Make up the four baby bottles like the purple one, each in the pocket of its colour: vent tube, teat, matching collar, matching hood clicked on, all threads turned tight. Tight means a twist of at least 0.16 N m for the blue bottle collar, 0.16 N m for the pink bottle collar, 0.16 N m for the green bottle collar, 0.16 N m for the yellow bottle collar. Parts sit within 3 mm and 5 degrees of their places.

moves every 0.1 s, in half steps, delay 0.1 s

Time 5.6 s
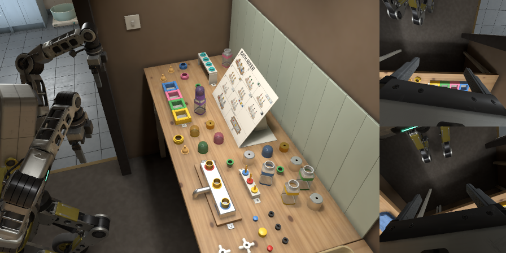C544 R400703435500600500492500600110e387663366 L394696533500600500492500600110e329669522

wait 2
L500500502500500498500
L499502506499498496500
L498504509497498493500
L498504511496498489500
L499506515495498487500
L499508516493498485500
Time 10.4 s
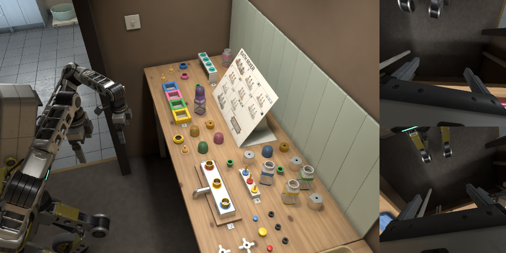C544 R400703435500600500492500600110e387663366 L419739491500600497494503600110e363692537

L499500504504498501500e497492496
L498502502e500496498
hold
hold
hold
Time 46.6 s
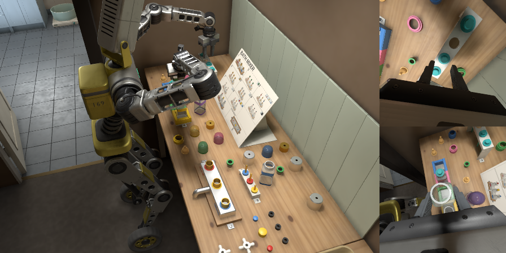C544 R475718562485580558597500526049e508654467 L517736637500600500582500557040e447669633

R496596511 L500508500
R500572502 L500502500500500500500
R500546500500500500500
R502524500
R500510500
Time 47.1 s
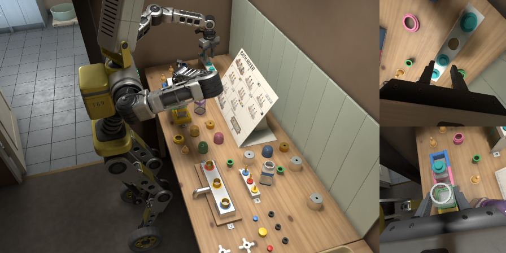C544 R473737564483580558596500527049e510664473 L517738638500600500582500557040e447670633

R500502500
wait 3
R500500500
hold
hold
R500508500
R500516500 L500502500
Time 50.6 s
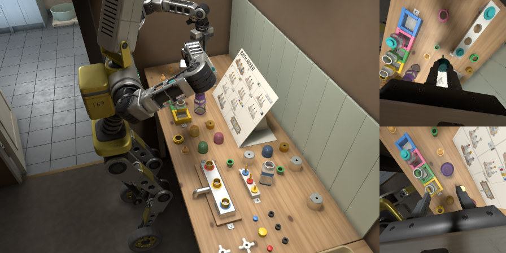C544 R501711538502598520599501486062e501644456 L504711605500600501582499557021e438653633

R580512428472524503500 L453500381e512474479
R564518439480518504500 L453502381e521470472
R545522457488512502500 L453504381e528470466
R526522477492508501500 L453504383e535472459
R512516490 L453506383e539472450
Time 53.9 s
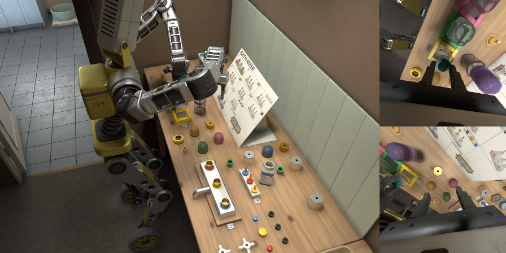C544 R518715522500600500595500468062e503647453 L480738543500600500582500557034e464649604

L507454513
L516438530e465476531
L532438561
L545448589500500500506
L553464606
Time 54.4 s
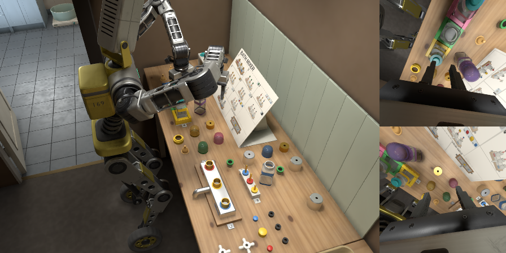C544 R518715522500600500595500468062e503647453 L485724553500600500582500557034e454645616

L555476610
L558488611e464520544
L558494613e472520534
L558498613e481524528
L558506613e490526520
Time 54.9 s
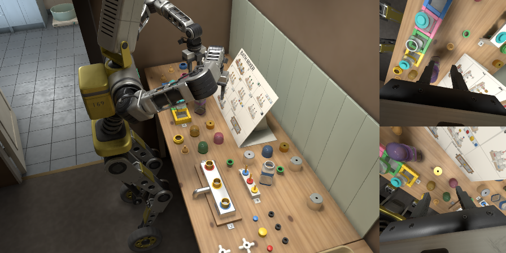C544 R518715522500600500595500468062e503647453 L500720583500600499582500557040e444652628

L558514611e499528515
L558518611e508528509
L557528609e517530503
L554540604
L544554583
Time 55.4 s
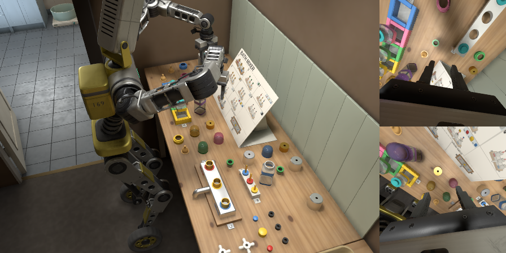C544 R518715522500600500595500468062e503647453 L515725613500600499582501557040e447660630

L533560557
L520552531
L509538513
L503522504
L502508500
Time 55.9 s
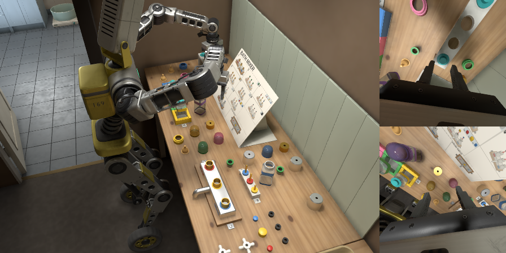C544 R518715522500600500595500468062e503647453 L521737624500600500582500557040e451668630

L502502498
hold
hold
hold
L500514498
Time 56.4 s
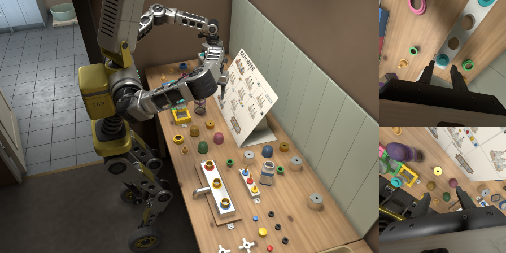C544 R518715522500600500595500468062e503647453 L521738624500600500582500557040e451668630

L502528498
L502536498e509510496
L502536500
L500526500
L500512500500500500478
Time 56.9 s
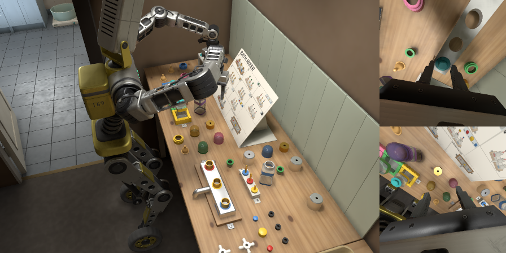C544 R518715522500600500595500468062e503647453 L522746624500600500582500557040e453671629

hold
L500500500
hold
hold
hold
hold
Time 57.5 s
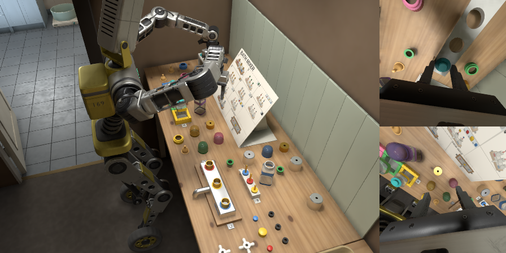C544 R518715522500600500595500468062e503647453 L522746624500600500582500557022e453671629

hold
L500498500
L500492500500500500495
L500482500
L500460500
L500434500
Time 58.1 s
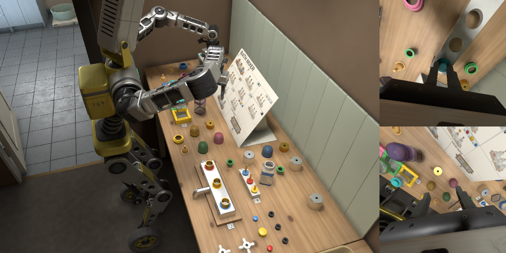C544 R518715522500600500595500468062e503647453 L522744624500600500582500557021e452669630

L497406496e489456496
L492390489e487446494
L473400462
L449422436
L433450417500500502500
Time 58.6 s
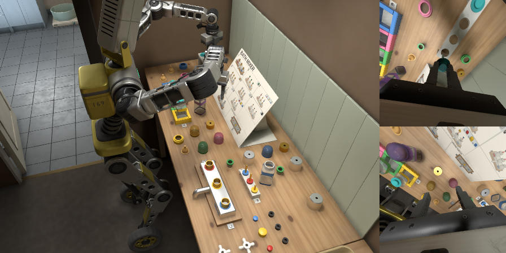C544 R518715522500600500595500468062e503647453 L517719618501600500582499557021e445657630

L428468408e461468507
L424482402e466470504
L422488401e474476501
L422494401e481478497
L422500401e491478494
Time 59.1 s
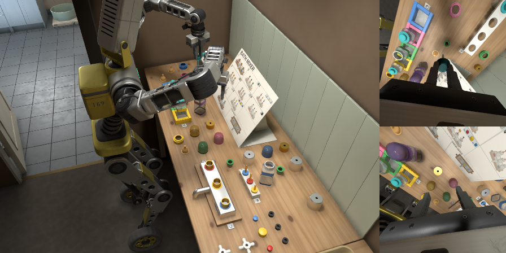C544 R518716522500600500595500468062e503647453 L497712593500600501582499557021e437649631

L424504400e500476488
L424508402e508474480
L433514413e514478477
L445516427e519480474
L462520448
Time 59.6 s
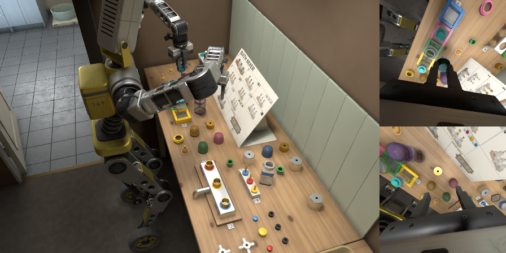C544 R518716522500600500595500468062e503647453 L478713569500600501582499557021e439643626

L478518470
L489514486
hold
hold
hold
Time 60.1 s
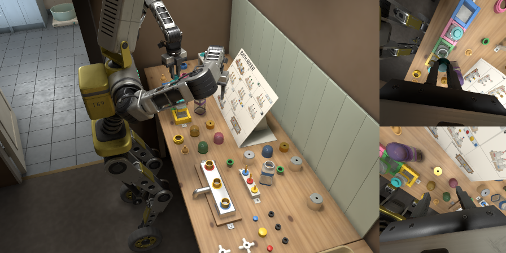C544 R518715522500600500595500468062e503647453 L474717563500600500582500557021e441642624

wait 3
L500518500
L500536500
L500558498
L500572500e529522494
L500572500e529522492
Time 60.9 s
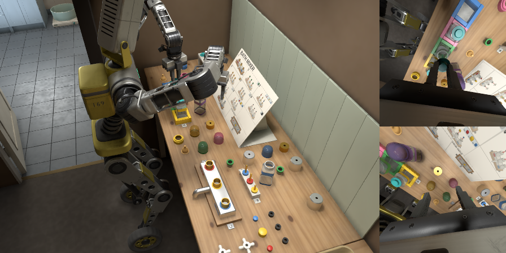C544 R518715522500600500595500468062e503647453 L474726563499600500582500557021e446646624

L500560500e525520493
L500540500
L500524500
L500512500
L500506500500500500513
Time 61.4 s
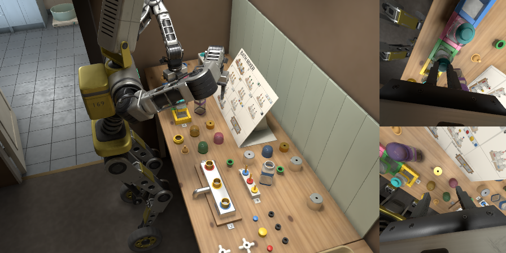C544 R518715522500600500595500468062e503647453 L474738563500600500582500557021e451650622

hold
hold
hold
L500498500
L500488500
L502472502
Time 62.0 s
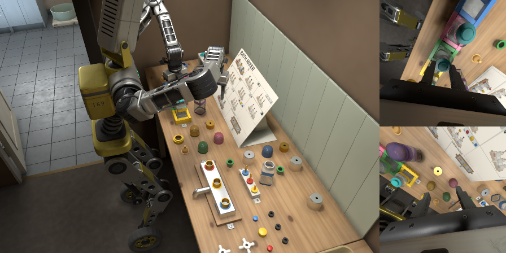C544 R518716522500600500595500468062e503647453 L474738563500600500582500557034e450650622

L505448507500502500500
L512428518500506500500
L531418545500514500500
R500498502500500500484 L550420572500520500500e446498535
R500492508 L562436592500524500500e455508531
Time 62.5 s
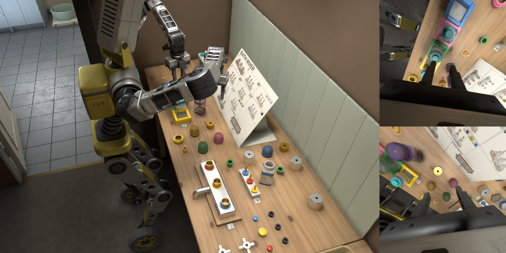C544 R518715522500600500595500468053e503647453 L480719572500600500587500549034e439647629

R495486517 L568456603500526500500e472518526
R489482541502500500500 L574472608500530500500e488526521
R482482567504502499500 L576482610502530500500e500522512
R477488594506504497500 L576490612502530500500e511520504
R472496611506504497500 L577496614502530500500e522520498
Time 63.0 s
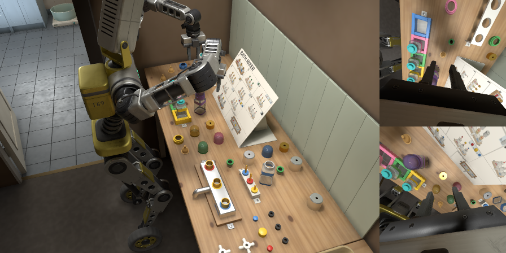C544 R515711536501600502594500467046e503644465 L500711601500600499597500524034e436653634

R469508618507504497500 L577504614502530500500e533522494
R469518618509506496500 L576508610502526500500e542524488
R471530613509506496500 L567512595502522498500e546522483
R474544609509506496500 L556518579504516497500e545520481
R476562600509506496500 L541520555504510499500
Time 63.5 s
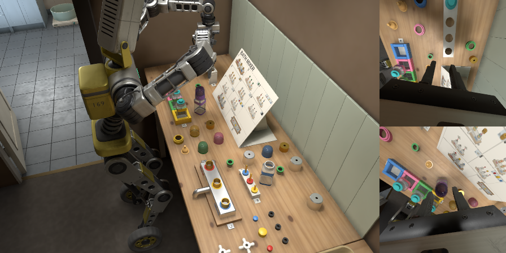C544 R507717567504600509593500462046e500649492 L518712628500600499600500503034e446658630

R478578588511506496500 L527520534502506500500
R482596568511504496500 L513516514
R487606551509504496500e490554553 L505508503
R494602532507504497500
R499588516506504497500e502552522 L502500500
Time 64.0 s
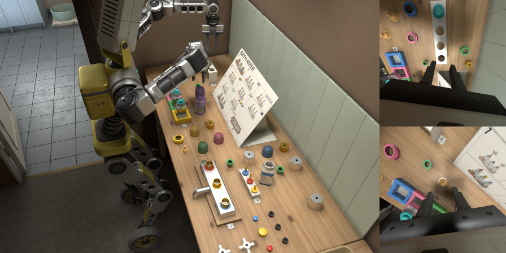C544 R502742585508598517591500458046e497662508 L521716633500600500600500500034e449661629

R501566506e510550508
R500542502e508536500
R500522500e504518499
Re500502500
hold
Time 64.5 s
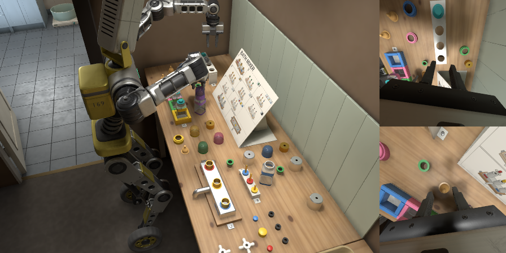C544 R502753585508598518590500457046e498670509 L521715632500600500600500500034e450661629

hold
hold
R502514500e506520497
R502530500e507534497
R502546500e504540501
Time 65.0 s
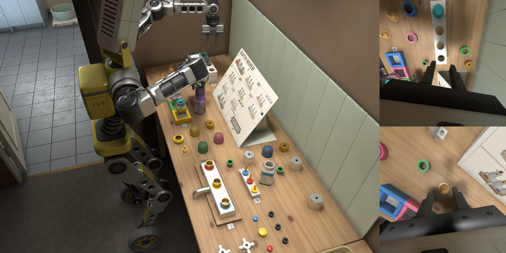C544 R502756585508598518590500457046e499674509 L521716632500600500600500500034e450661629

R502550502e502544502
R500544500e502542502
R500532500e502532500
R502518500
R502508500502500500479
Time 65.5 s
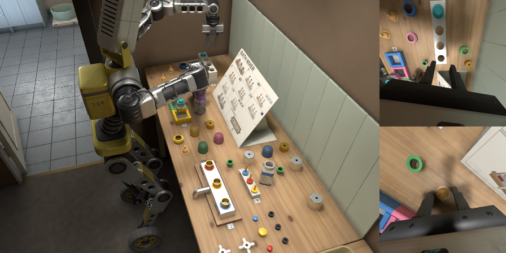C544 R503766585508598518590500457046e499682510 L521716632500600500600500500034e450661629

R500502500
hold
hold
R500498500 L500502500500500500532
R500492500498500500497 L506510501502502500500
R500482500500500500497 L513524502502508500500
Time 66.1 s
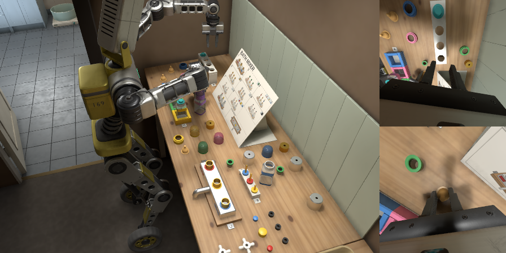C544 R503766585509598518590500457028e499683509 L522716632500600500600500500049e450661629

R500458500500500500500 L527546503508526499500
R500432498 L542564504514548497500
R493404495 L554574504519570494500e536530477
R484386489 L562578506522586490500
R465384474 L567578508524592485500
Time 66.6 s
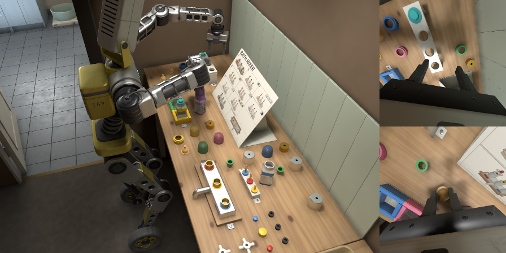C544 R502748585509598518590500457028e501670505 L532731634505599511591500459066e458669624

R445398459 L571574507521590482500
R424426443 L571566507517582481500
R412454433 L563558508511568484500
R414484435 L544546506506544489500
R426508445e493468483 L525534503502524491500
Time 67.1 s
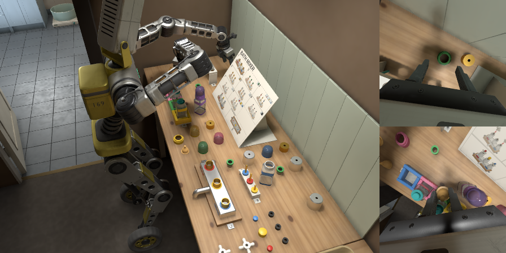C544 R484727571509598518590500457028e501653494 L549749635528595513540500408066e464683620

R450522463 L513520502501512494500
R472524479
R488518492
L500500500
R500502500
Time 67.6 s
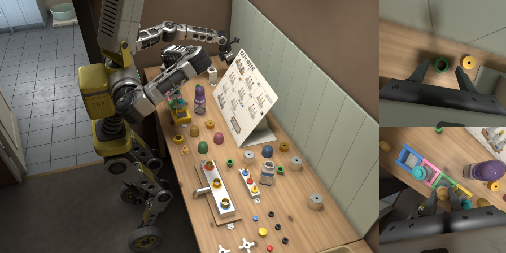C544 R474731564509598518590500457028e500651494 L551753635533594511533500406066e464686620

hold
hold
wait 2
R500510500 L500514500
R498520502 L502530502
R498522502 L502546500e512524486
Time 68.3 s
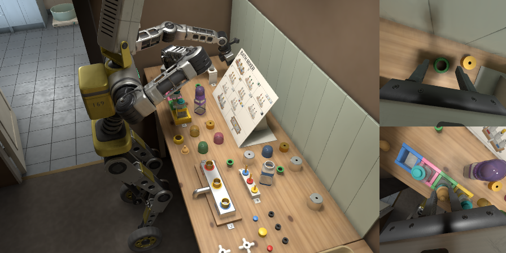C544 R474734564508598518590500457028e500652495 L551756636532594511533500406066e464688619

R500518500 L502550500e511522482
R500514498 L500544500e511522484
R500510500 L500532500e506520489
R500506500 L500520500e503516493
R500504500500500500514 L500506500502500500480
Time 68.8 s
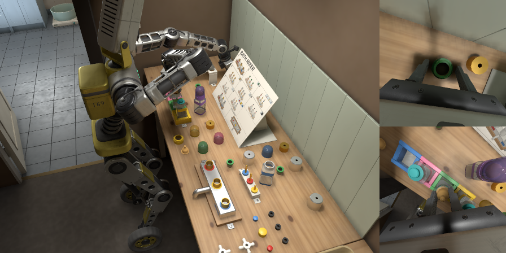C544 R474737564508598518590500457028e500653496 L552766636533594511533500406066e466693615

L500502498
hold
hold
R502498500 L500500500500500500494
R500488500 L500494500
R502472500 L500482500
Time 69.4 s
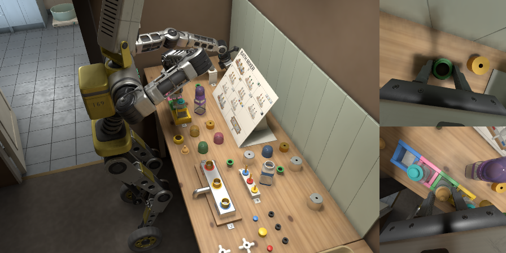C544 R474736564508598518590500457042e500653496 L552766635533594512533500406049e466693615

R505448495 L500454502
R515432483 L498426500500496500500
R538434452 L492396491498474500500
R563444423502498500528 L482378481498448500500e485414517
R574460409 L467380468500430502500e487406505
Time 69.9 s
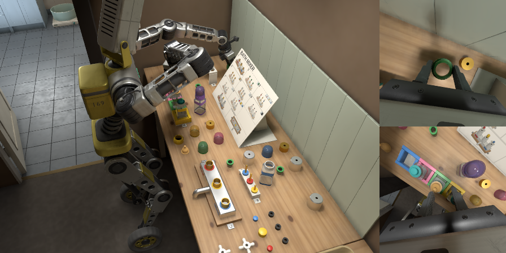C544 R482721554509598519591500458051e503647479 L550744634530594517551499414049e463678621

R574474407502498498500 L453392458500420502500e489412494
R578482406502496498500 L441408448500410502500e489424486
R581486401504496497500 L431422436498402502500e496432476
R583490399504496499500 L425436429500400502500e501444471
R583492399502496500500 L423450427500400502500e503456471
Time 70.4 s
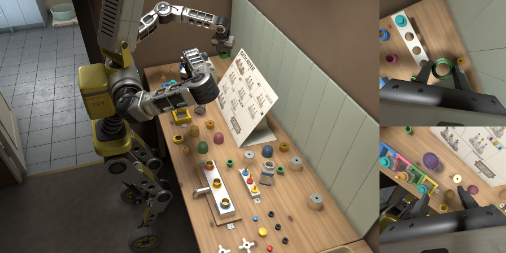C544 R504716528509597523592500461070e503652444 L534720619507594534598500480049e460658617

R583496399502496498500 L421464426498398502500e503466475
R584498398504496497500 L421472426498398502500e500470480
R584500398504496497500 L420480424498400502500e495476487
R583502399504496497500 L418486422498400502500e491480496
R583504401504496497500 L416492420498398500500e484478503
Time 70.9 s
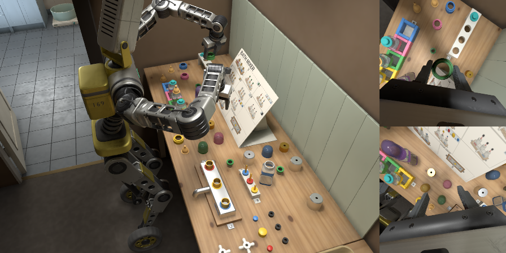C544 R524715503510596526593500464070e496661423 L514713601480594528580499560049e460651613

R583506399 L416494420498398500500e476476511
R583508399502496500500 L413502417498398502500e469480518
R583510401504496497500 L410508413498398502500e462482526
R583516401504496497500 L406516410498400500500e456496539
R583518401504496497500 L405524408496404501500e458514549
